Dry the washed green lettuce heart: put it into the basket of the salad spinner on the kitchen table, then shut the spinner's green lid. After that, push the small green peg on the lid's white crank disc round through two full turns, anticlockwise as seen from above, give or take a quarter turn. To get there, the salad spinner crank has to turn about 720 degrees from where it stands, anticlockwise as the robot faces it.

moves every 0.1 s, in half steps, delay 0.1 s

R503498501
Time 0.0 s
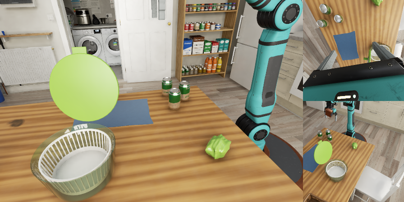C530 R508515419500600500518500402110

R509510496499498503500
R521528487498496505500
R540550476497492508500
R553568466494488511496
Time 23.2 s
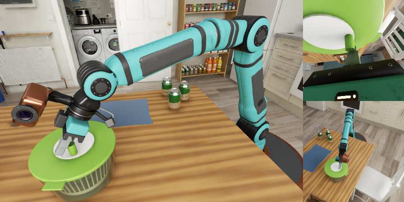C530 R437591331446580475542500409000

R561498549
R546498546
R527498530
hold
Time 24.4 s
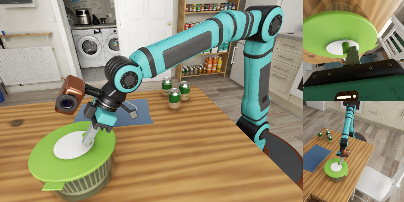C530 R451590339446581475542500409000

R520390503500500500540
R531390513500500500540
R535394516500500500540
R527414515500500500540
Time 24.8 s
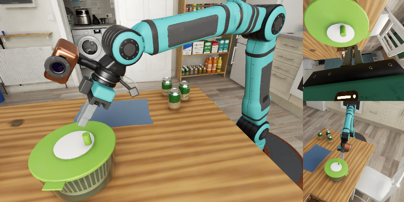C530 R453569339446581475542500409018

R522436511500500500540
R511466506500500500540
R506484504500500500531
hold
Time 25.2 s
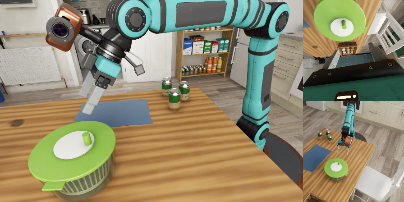C530 R458557340446581475542500409098

hold
hold
hold
hold
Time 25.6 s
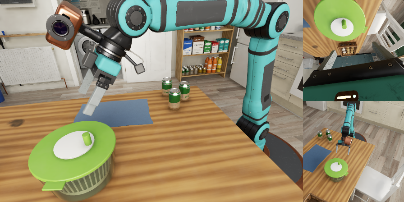C530 R458556340447581475542500409109

hold
hold
hold
hold
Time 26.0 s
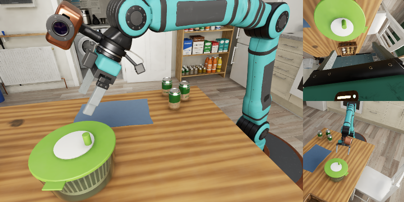C530 R458556340447581475542500409109

done
